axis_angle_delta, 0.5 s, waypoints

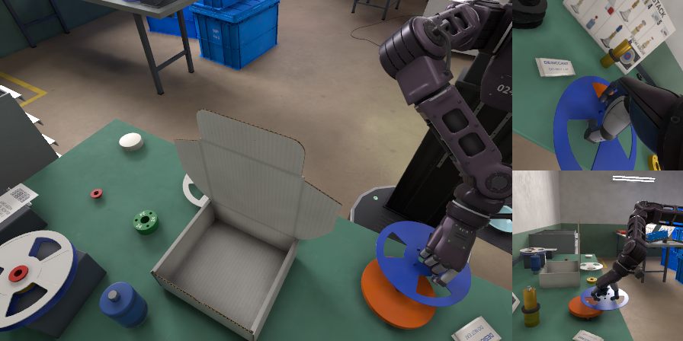R 544 0 64, 0 -6 -100, 99 11 -1, 21, tips 13 16 90, 14 62 92, 5 37 57, -8 35 50, -18 34 46. Base. Camera 940 -136 617, -52 -42 -74, -61 79 -1

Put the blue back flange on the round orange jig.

position: 5.8 -0.5 -2.2; rotation: -0.02 -0.25 0.97 2.1; gripper: 0.6; thumb: -0.1 0.3 -0.1; index: 0.1 -0.6 -0.2; middle: 0.0 0.1 -0.2; ring: 0.0 0.0 -0.1; little: 0.1 0.0 -0.1
base: 0.0 0.1 0.0
